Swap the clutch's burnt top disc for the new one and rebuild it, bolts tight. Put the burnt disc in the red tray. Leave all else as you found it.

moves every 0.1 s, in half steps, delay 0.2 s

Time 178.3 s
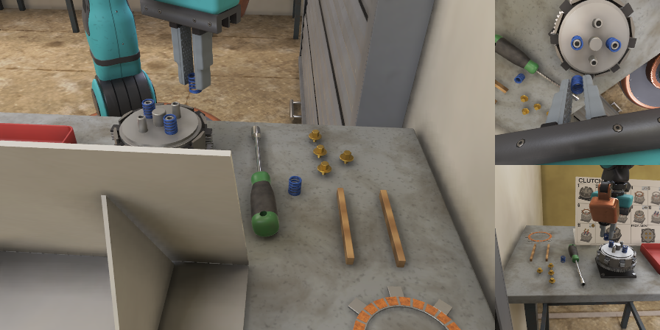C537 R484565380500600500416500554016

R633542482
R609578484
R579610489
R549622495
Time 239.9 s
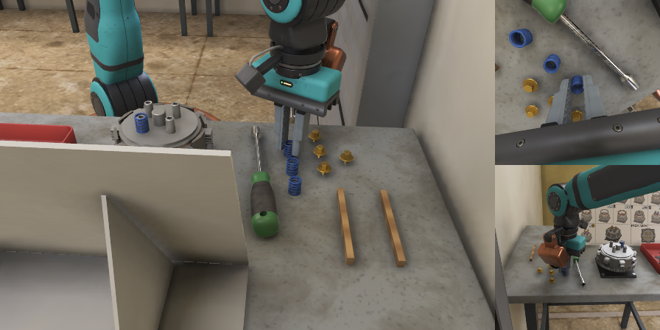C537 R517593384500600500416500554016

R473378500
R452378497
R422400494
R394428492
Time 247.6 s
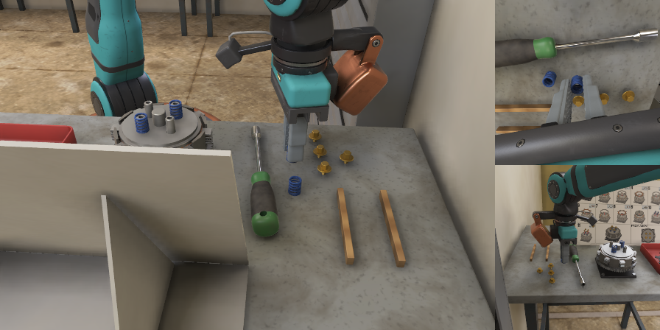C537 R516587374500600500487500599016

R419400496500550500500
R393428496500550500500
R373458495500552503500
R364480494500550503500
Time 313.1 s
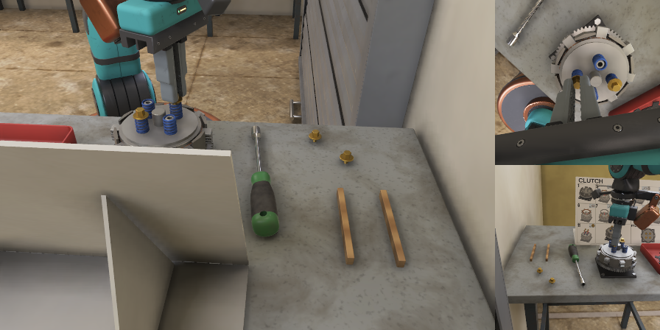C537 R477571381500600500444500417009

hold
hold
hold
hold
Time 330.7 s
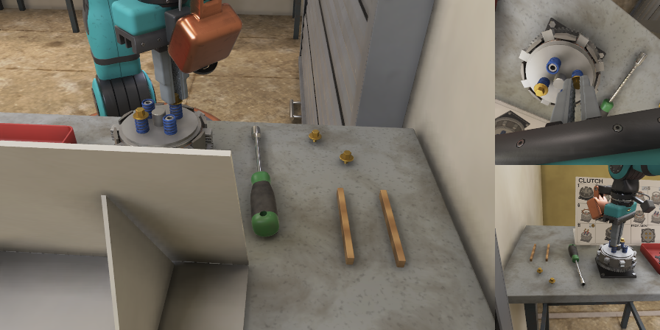C537 R477571381500600500582500558009

R498498501500652500500
R498498501500650500500
R498498501500650500500
R498498501500650500500
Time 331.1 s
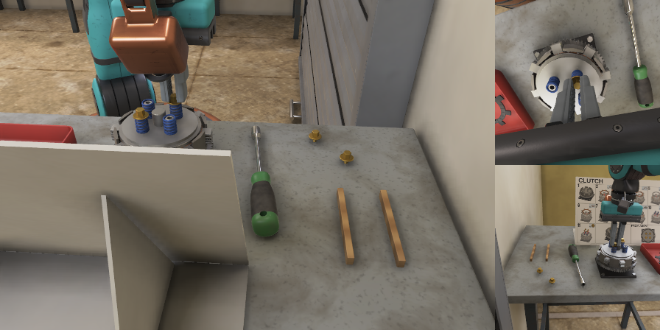C537 R477571381501600500598499479009

R498498501500650500500
R498498501500650500500
R498498501500650500500
R498498501500650500500
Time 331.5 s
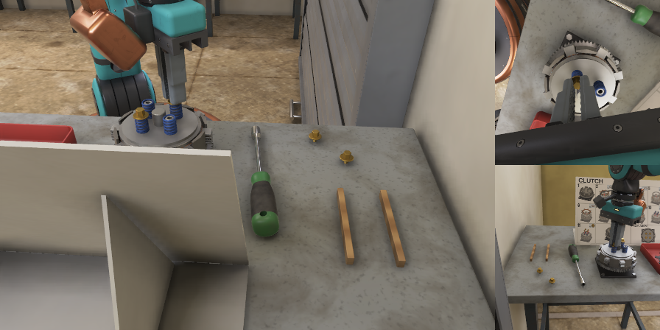C537 R477571381501600500560499420009

R498498501500652500500
R498498501502652499500
R498498501502646499500
R498498501502616499500
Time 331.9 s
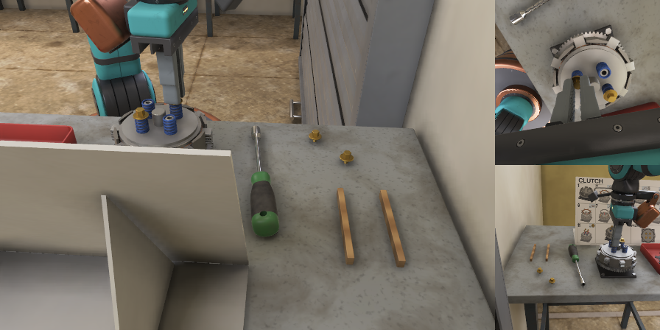C537 R477571381500600499472499404009

R498498501500582500500
R498498501500546500500
hold
hold
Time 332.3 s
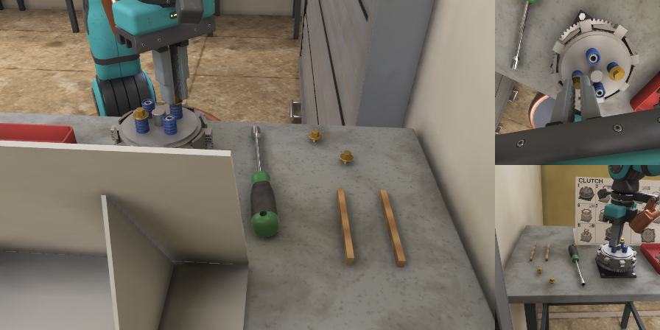C537 R477571381500600500422500437009

hold
hold
hold
R498498501500476500510
R498498501500450500508
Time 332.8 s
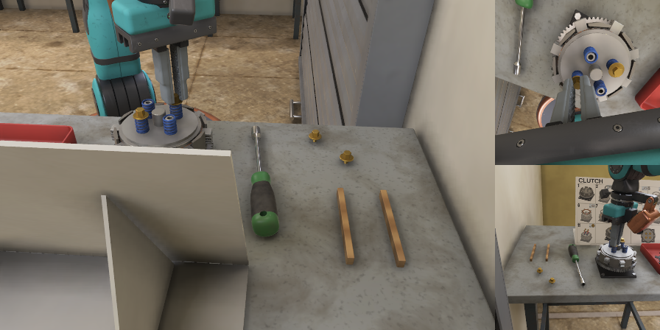C537 R477571381500600500419500442009

R498498501500412500500
R500496503500384500500
R500496503500364500500
R500498503500356500500
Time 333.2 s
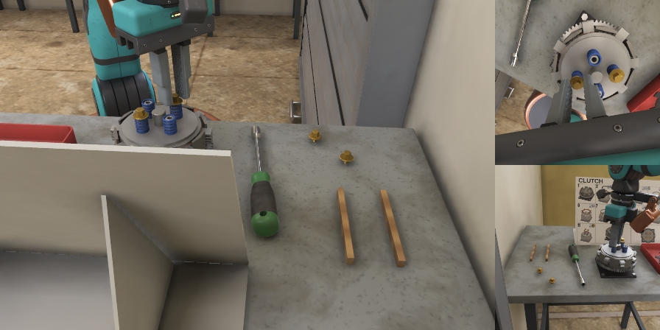C537 R477571381500600500433500426017

R498498501500352500500
R498498501498350501500
R498498501497350500500
R498498501499350498500
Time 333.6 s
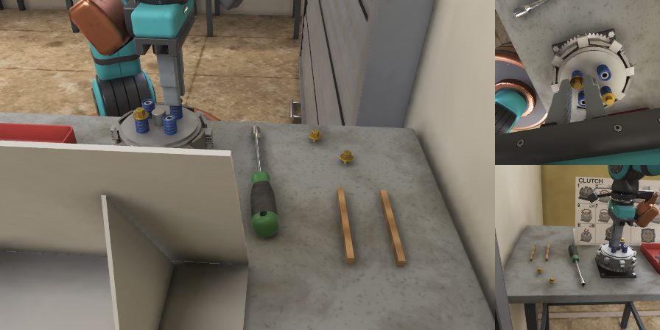C537 R477571381500600500492500400017

R498498501500350500500
R498498501500350500500
R500496503500348500500
R500496503499348498500
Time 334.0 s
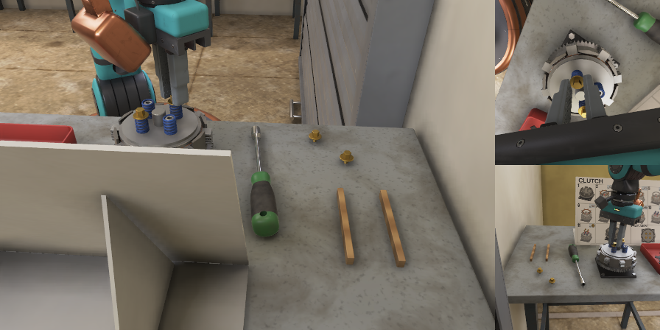C537 R477571381500600500574500433017

R500496503499350498500
R498498501499350498500
R498498501500350500500
R498498501500350500500
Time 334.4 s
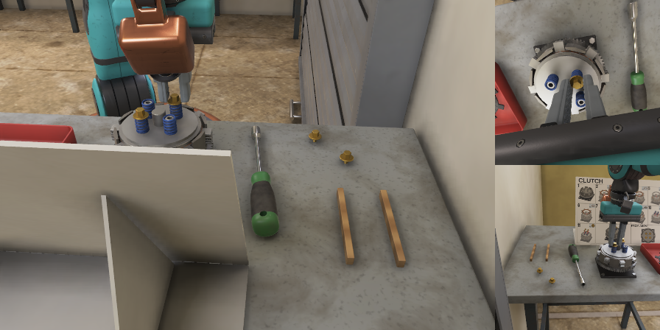C537 R477571381500600500600500499017

R498498501500350500500
R498498501500350500500
R497498503500350500500
R498498501500350500500
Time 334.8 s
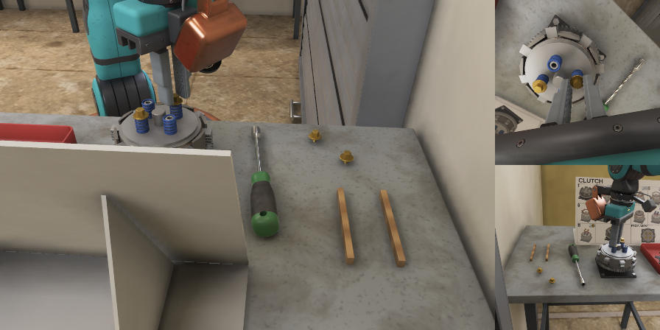C537 R477571381500600500561500579017

R498498501500350500500
R498498501500350500500
R498498501500350500500
R500498503500354500500
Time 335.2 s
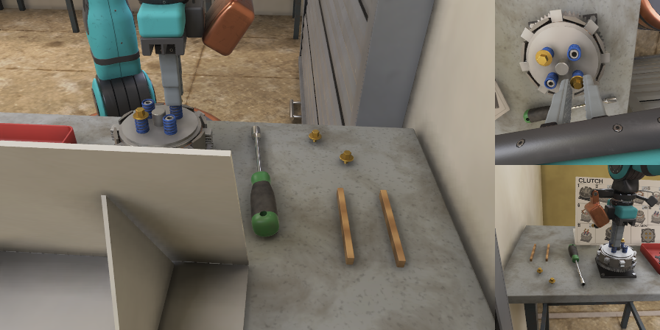C537 R477571381500600500484500599017

R500498503500382500500
R500498503500422500483
R498496501500478500500
R498496501500528500500
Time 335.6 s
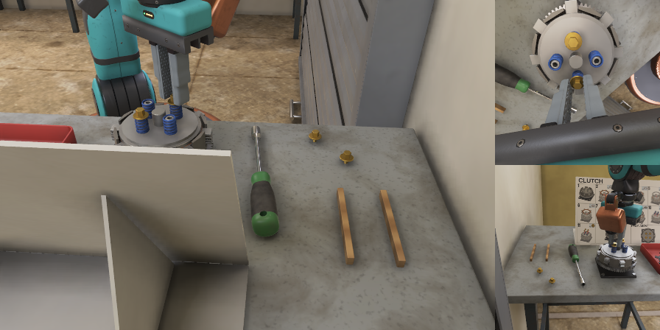C537 R477571381500600500419500559017

R498498501500578500500
R498498501500612500500
R498498501500634500500
R498498501500644500500
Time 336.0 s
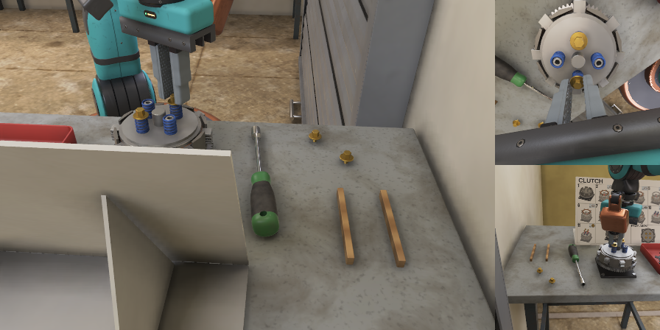C537 R477571381500600500421500561017

R498498501499648498500
R498498501499650498500
R498498501499650498500
R498498501500650500500
